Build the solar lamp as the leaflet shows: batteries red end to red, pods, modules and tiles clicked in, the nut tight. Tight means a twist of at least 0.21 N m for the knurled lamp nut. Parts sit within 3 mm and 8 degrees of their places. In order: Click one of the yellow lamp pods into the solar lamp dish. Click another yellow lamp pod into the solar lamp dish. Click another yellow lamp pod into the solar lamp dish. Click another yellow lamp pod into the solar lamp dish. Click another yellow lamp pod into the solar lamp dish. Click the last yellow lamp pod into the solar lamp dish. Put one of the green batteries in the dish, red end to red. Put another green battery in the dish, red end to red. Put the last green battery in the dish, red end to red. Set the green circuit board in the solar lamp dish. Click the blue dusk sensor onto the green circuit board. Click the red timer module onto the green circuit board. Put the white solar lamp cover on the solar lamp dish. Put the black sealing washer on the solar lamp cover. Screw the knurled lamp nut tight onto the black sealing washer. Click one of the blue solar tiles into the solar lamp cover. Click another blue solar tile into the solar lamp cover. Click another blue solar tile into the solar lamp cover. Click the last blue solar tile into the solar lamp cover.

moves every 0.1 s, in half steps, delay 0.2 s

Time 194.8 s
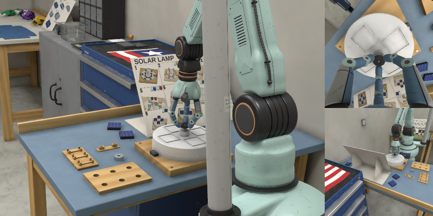C520 R525638588500600500421500561026t500480646i518511646m482510646e549511535

R500510500
R500508500
R500506500
hold
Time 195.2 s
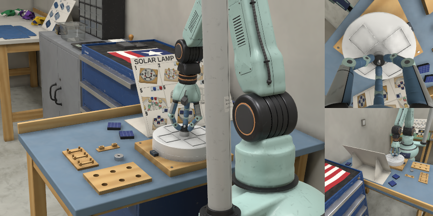C520 R525640588500600500421500561026t500480646i518511646m482510646e548512536

hold
hold
Rt500502499i498498499m503499499
Rt500499500i499500500m501500500
Rt500498500i502501500m498501500
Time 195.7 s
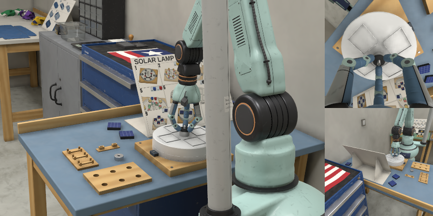C520 R525640588500600500421500561026t500480646i518511646m482510646e548512537

Rt500496500i504502500m496502500
Rt500494500i505503500m495503500
hold
hold
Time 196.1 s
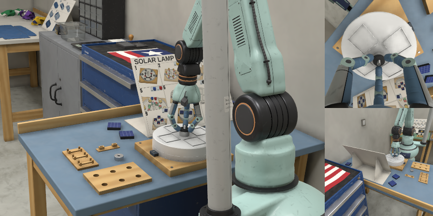C520 R525640588500600500421500561031t500477646i520512646m479512646e548512537

hold
Ri501500500
hold
R500490500
R498474499
R481468496500494500500t500499500i501501500m499501500
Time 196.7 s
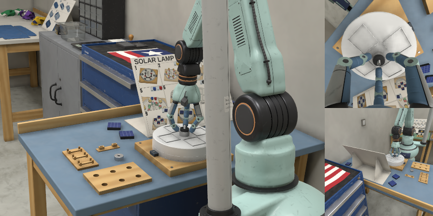C520 R525640588500600500421500561039t500472647i524514646m476514647e548512537

R453472489500482500500
R435484485500472500500
R427500483500466500500
R428512481499464502500
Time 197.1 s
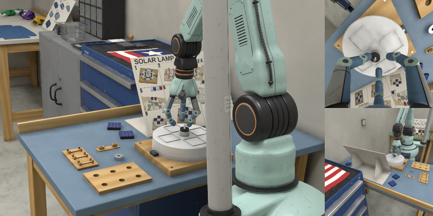C520 R521635587500600500417500556041t500472647i525514646m475514647e548510533

R431516483499464502500
R436518484499464502500
R439520486499462502500
R442520485499462502500
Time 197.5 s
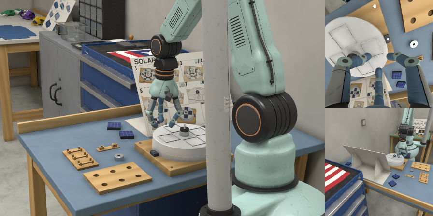C520 R505636583500600500405500532042t500471647i525515647m475515647e543513535

R441520487500462500500
R442524485500464500500
R442526485499464502500
R441530487501464503500
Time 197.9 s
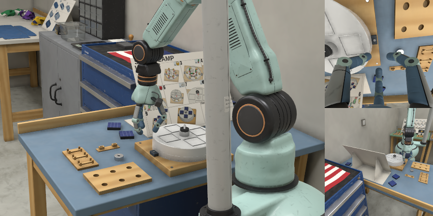C520 R492640580501600500400501504042t500471647i525515647m475515647e535516538

R443534486501466503500
R450538487499470502500
R459540490499476502500
R472538493500482500500
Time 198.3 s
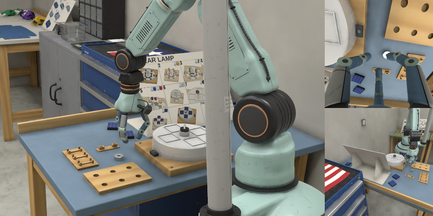C520 R479647577500600500403500477042t500471647i525515647m475515647e526522540

R484530496502488501500
R495520497
R500508500499498502500
hold
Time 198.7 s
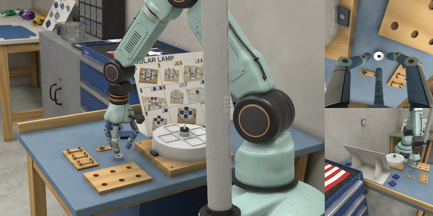C520 R472655575500600500407500463042t500471647i525515647m475515647e519527543

R502500501500500500500
R500500500
hold
R500506500
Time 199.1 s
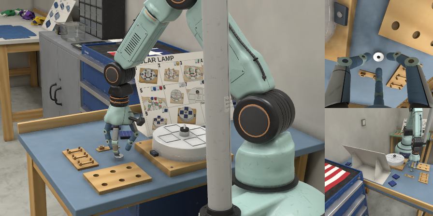C520 R472656575500600500407500463042t500471647i525515647m475515647e519528543

R502518501
R502526501
R500526500
R500522500
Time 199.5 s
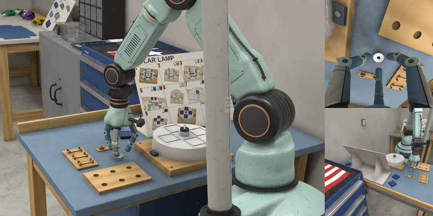C520 R472658575500600500407500463042t500471647i525515647m475515647e518529544

R500516500
R500508500t500505500i496498500m504497500
hold
Rt500505500i496498500m504497500
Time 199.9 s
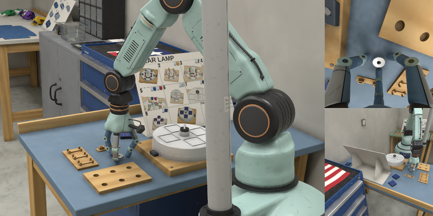C520 R472662575500600500407500463042t500471647i525515647m475515647e516531546

Rt500505500i496497500m504498500
Rt500505500i496497500m504498500
Rt500505500i496497500m504498500
Rt500501500i496498500m501500500
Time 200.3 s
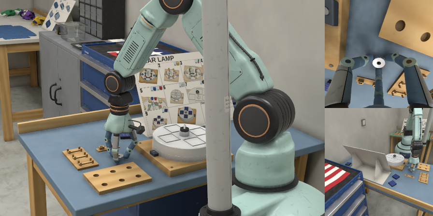C520 R472663575500600500407500463032t500477647i521512647m479512647e516532546

R500502500t500502499i497499499m503498499
Rt500505497i493496496m507496496
Rt500509496i490494495m512493495
R502494501500498500500t500509496m512493494
R502478501500496500500i490495495
R510460503500486500500
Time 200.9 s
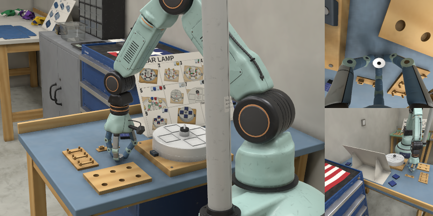C520 R472663575500600500407500463026t500480646i518510646m481511646e516532546

R524446507500468500500m511494495
R539442509500450500500
R551446511500436500500
R563452515500428500500
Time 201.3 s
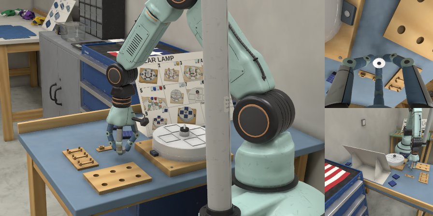C520 R475655576500600500413500451025t500480646i518510646m481511646e521527543

R566458517498426499500
R571462518498426499500
R579464520501428498500
R585466521501444498500
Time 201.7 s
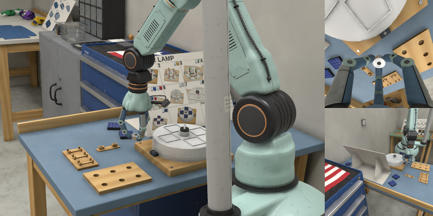C520 R488644579499600500448499414025t500480646i518510646m481511646e532519540

R589466521500470500500
R588470520
R580474521
R566482517
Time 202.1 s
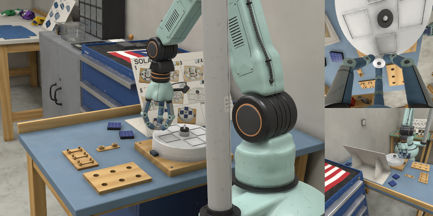C520 R506637583499600500486500401025t500480646i518510646m481511646e543513535

R557490514
R542498511
R528506507
R516508504
